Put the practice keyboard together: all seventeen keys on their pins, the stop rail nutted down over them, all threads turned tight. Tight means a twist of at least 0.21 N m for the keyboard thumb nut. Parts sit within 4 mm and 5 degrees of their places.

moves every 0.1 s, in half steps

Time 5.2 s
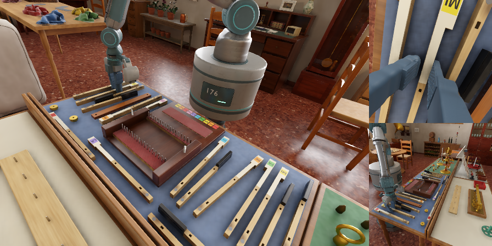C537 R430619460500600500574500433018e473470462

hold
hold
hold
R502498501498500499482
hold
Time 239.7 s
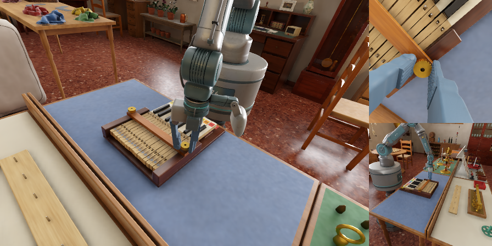C537 R513603350500600501596500473025e531455394

R493496490497626501500
R490496493497628501500
R489496495497628501500
R487496499497626501500
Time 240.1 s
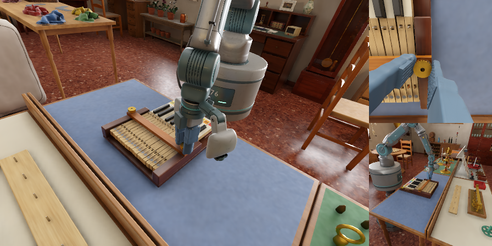C537 R511603348500600500541500409025e530456394

R488496501497626501500
R488498503499628502500
R489498506500628500500
R490498509500626500500
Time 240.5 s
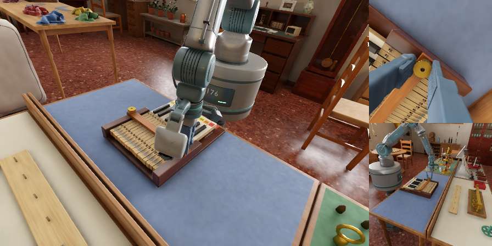C537 R509603348500600500455500411025e529457394

R491498511499626502500
R494498513499626502500
R496498514500624500500
R499498513500608500500
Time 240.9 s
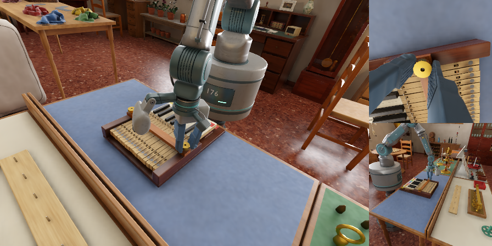C537 R507603350500600500406500466025e528456395

R500498509500586500500
R501498507500556500500
R501498503500532500511
R501498503500514500500
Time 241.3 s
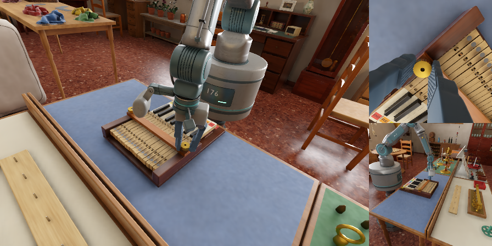C537 R507603352500600500402500521025e528456395

hold
hold
R500496500500496500500
R496496498500482500500
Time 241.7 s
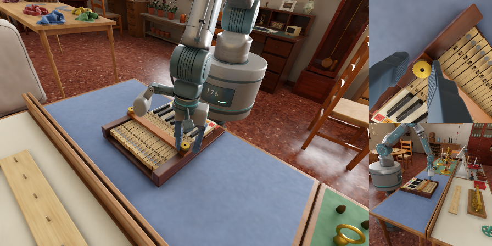C537 R507603351500600500403500522036e528456395

R493494497500462500500
R492496492500426500500
R499496487500392500500
R507498484500374500500
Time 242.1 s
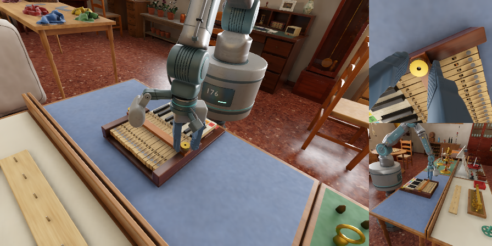C537 R506602350500600500403500476036e527456395

R512498483499372502500
R515498487499372502500
R516498489500372500500
R519498496500370500500
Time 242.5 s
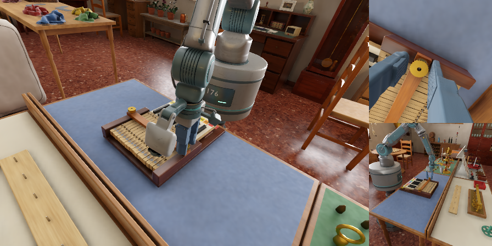C537 R508602347500600500458500409036e529457394

R520498500500370500500
R520496504500372500500
R519496506500372500500
R517498512500372500500
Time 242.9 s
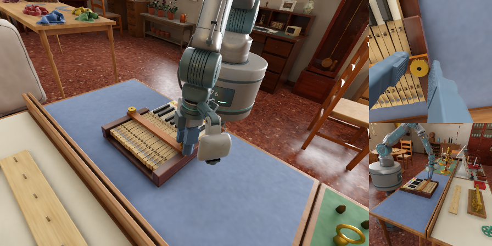C537 R512602347499600500544500410036e531456393

R515498515500372500500
R512498518500372500500
R509498519502372501500
R504498521502372501500
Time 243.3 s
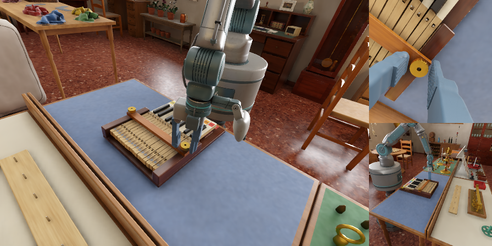C537 R515602350499600499598500478036e532455394

R499498522502370501500
R493498521502370501500
R490498517502372501500
R488498517502372501500
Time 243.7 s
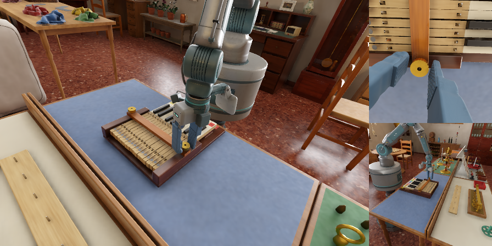C537 R514602353499600500578501563036e531454396

R485498513502372501500
R483496510502370501500
R481498504500374500500
R484498502500388500500
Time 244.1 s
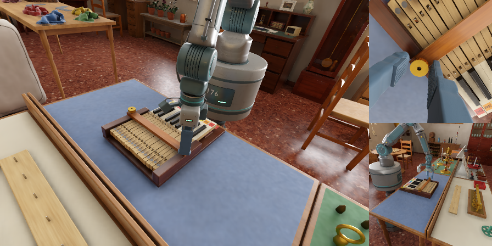C537 R510602355500600500500500600036e529454397

R487498499500408500500
R493496495501432503500
R497498492499454502500
R501498494500476500500
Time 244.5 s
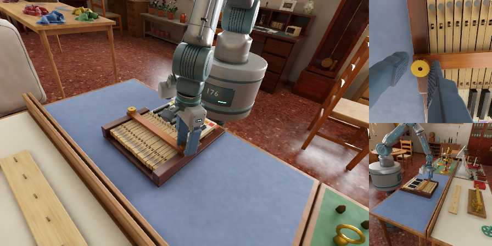C537 R508602354500600500453500589036e528454397

R501498498500490500500
hold
hold
hold
